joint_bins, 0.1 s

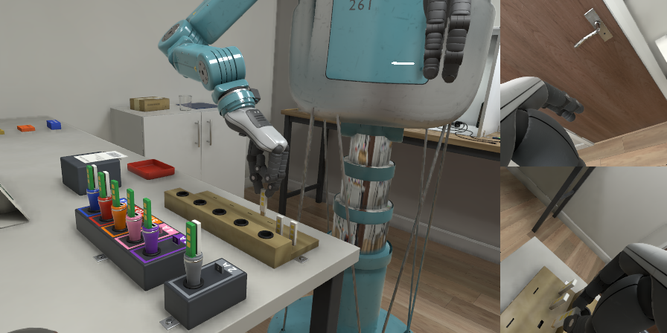R joints 25 44 -51 109 56 -52 -22, 369 -137 95, 0 -1 -100, 39 92 0, 1, tips 15 35 124, 16 58 125, 7 44 64. L joints 72 31 -72 121 38 -98 77, 464 92 310, 0 0 -100, -100 0 0, 96, tips 15 12 123, 21 -106 124, 4 -106 125. Torso joints 361. Base. Camera 947 70 313, -89 -36 -28, -39 92 4

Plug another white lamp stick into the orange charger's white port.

135 135 132 127 144 124 118 1 128 128 128 128 128 128 128 129 127 128 128 128 128 128 128 128 255 128 128 128 128 128 128 128 128 128 128 128 128 128
